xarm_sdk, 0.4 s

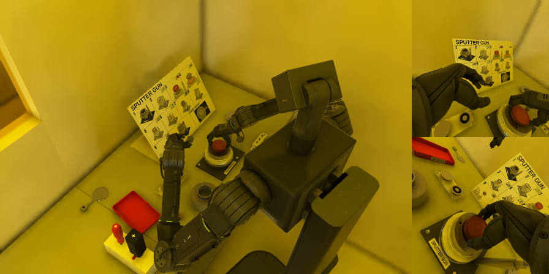R 444 -90 122, 0 0 -100, 83 56 0, 52, tips 13 8 105, 20 72 105, 5 73 105, -9 36 47, -18 35 43. L 474 60 232, 7 -76 -64, -100 -9 0, 27, tips 12 -19 104, 20 -59 105, 6 -59 105, -9 -34 56, -18 -33 50. Base. Camera -237 588 1249, 50 -44 -75, -66 -75 0
right.set_servo_cartesian([443.7, -90.3, 122.0, -180.0, 0.0, 124.2])
right.set_gripper_position(551)
right.move_thumb(13.2, 7.9, 104.7)
right.move_index(20.2, 72.5, 105.3)
right.move_middle(5.4, 73.1, 105.1)
right.move_ring(-8.9, 35.7, 47.1)
right.move_little(-18.5, 35.0, 43.1)
left.set_servo_cartesian([474.0, 60.0, 231.9, 179.9, -50.0, -84.7])
left.set_gripper_position(290)
left.move_thumb(12.3, -19.3, 104.4)
left.move_index(20.3, -59.5, 105.2)
left.move_middle(5.6, -59.3, 105.4)
left.move_ring(-8.5, -34.0, 55.7)
left.move_little(-18.1, -32.6, 49.9)
base.move(0.0, 0.0, 0.0)

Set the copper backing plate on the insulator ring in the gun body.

right.set_servo_cartesian([444.4, -91.0, 113.5, -179.6, 0.6, 124.2])
right.set_gripper_position(394)
right.move_thumb(14.7, 32.2, 100.5)
right.move_index(19.0, 60.0, 104.5)
right.move_middle(5.3, 61.2, 103.4)
right.move_ring(-9.1, 35.9, 47.0)
right.move_little(-18.2, 35.0, 43.1)
left.set_servo_cartesian([473.8, 59.9, 232.0, 179.9, -50.0, -84.7])
left.move_thumb(12.2, -19.4, 104.4)
left.move_index(20.3, -59.5, 105.1)
left.move_middle(5.6, -59.8, 105.9)
left.move_ring(-8.6, -34.0, 55.8)
left.move_little(-17.6, -32.7, 49.2)
base.move(0.1, -0.1, 0.0)
